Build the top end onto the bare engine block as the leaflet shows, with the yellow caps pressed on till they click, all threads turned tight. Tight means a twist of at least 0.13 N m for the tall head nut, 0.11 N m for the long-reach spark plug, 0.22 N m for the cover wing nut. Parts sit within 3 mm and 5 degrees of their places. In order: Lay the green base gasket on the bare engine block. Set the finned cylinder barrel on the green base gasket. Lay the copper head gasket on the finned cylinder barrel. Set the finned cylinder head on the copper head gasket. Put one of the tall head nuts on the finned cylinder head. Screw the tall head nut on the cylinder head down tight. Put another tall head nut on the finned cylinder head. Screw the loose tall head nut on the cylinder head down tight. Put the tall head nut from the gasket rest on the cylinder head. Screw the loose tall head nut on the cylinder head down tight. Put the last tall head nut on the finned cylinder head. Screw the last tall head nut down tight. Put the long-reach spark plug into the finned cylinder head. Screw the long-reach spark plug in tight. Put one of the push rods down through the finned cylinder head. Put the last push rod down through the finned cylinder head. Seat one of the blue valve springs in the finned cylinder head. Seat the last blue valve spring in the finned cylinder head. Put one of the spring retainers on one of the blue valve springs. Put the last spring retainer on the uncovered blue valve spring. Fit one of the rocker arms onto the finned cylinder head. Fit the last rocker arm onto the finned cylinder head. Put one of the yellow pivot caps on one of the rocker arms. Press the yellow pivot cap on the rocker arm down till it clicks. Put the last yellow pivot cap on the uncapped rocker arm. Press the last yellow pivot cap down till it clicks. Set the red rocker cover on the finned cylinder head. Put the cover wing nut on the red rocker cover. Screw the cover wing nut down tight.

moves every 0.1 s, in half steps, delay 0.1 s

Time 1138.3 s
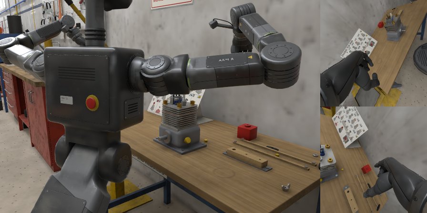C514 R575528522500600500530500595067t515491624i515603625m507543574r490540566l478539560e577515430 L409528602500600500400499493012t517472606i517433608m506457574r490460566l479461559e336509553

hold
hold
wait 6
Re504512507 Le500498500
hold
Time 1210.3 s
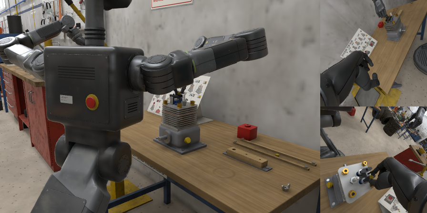C514 R521555553500600500403500524001t515536624i516560626m506544569r490540561l479540555e574503479 L409528603500600500400500493012t517472606i517433608m506457574r490460566l479461559e336508553

hold
R501496497m500500497r500501497l500500498
R501494497
hold
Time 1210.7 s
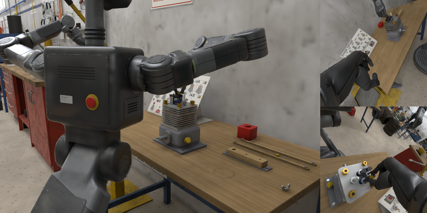C514 R521555553500600500403500524001t515536624i516560626m506544566r490540558l479540553e574503479 L409528603500600500400500493012t517472606i517433608m506457574r490460566l479461559e336508553

Ri502487496m500500497r500501498l500501499
Rt501508498i501490497m500501498
Rt501503499i501494498m500501500r500502500l500501500
Rt500503499l500500501
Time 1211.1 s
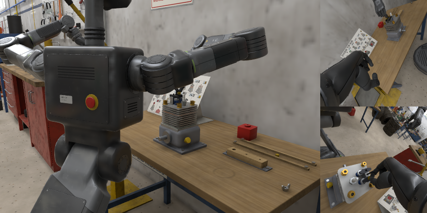C514 R521554553500600500403500524000t515542623i517554624m507545564r490542557l478541552e574502479 L409528603500600500400500493012t517472606i517433608m506457574r490460566l479461559e336508553

Rt501504499i501496498
Rt501505499i501494498
Rt501506498i501493497m500500499l500501499
Rr499500499
hold
Rm500500499
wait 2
R503500496
R503496496
R501502497
R501506497r500501499
R500508496t501504499i501495499
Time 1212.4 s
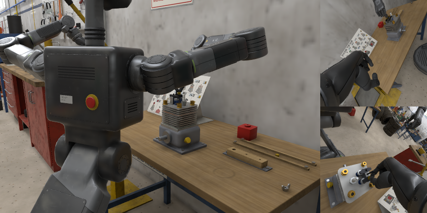C514 R521554553500600500403500524000t515542623i517555624m507545563r489543557l478542551e574502479 L409528603500600500400500493012t517472606i517433608m506457574r490460566l479461559e336509553

Rt501505498i501494498
R503508496i501493498
Rt501506498
hold
Rt501504499i501495498r500499500
R503508496t501498500i500501499m500499505r500500503l501499503
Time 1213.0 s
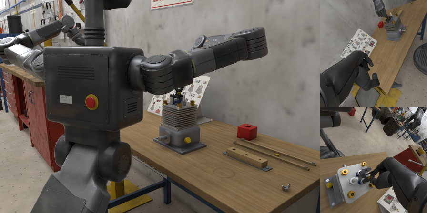C514 R521554553500600500403500524000t515542623i517554624m507545563r490543556l478542551e574502479 L409528603500600500400500493012t517472606i517433608m506457574r490460566l479461559e336508553

Rt500491502i499507501m500499509r501496506l501497505
Rt500488502i499509502m500499506r500498509l501498504
Rt500486502i498510502
Rt500484503i499505501m500500502l500500502
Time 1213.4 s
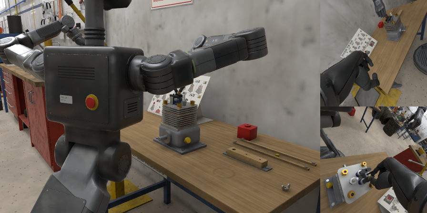C514 R521554553500600500403500524000t515540622i516562625m507544570r490540564l478539556e574502479 L409528603500600500400500493012t517472606i517433608m506457574r490460566l479461559e336509553

Rt500485502i499501500
Rt500497501r500500501
Rt500503500m499500502l501500502
hold
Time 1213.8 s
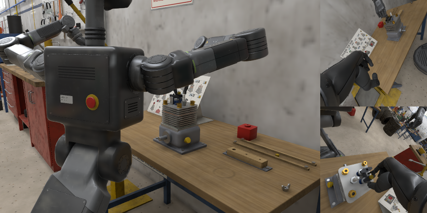C514 R521555553500600500403500524014t515526625i515564626m507543572r490540566l478539557e574503479 L409528603499600500400499493012t517472606i517433608m506457574r490460566l479461559e336508553

Rm500500502
Rl500500501
hold
R501496497
R501486497
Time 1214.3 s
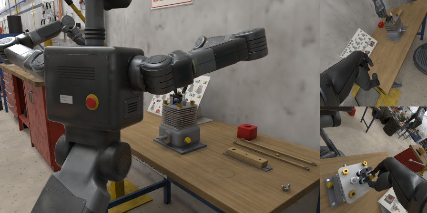C514 R521555553500600500403500524010t515529625i515564626m507543574r490540566l478539559e574503479 L409528603500600500400500493012t517472606i517433608m506457574r490460566l479461559e336508553

R501478497t500504500i501496500
R501482497t500506500i501494500
Rt500506500i501494500
R501498497t500506500i501494500
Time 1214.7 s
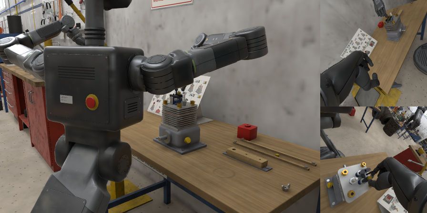C514 R521552553500600500403500524004t515533625i516560626m507543574r490540566l478539559e574502479 L409528603500600500400500493012t517472606i517433608m506457574r490460566l479461559e336508553

Rt500506500i501494500
Rt500506500i501494500
Rt500505499i500495499
R501506497t500506498i501492498m500500499r500500499
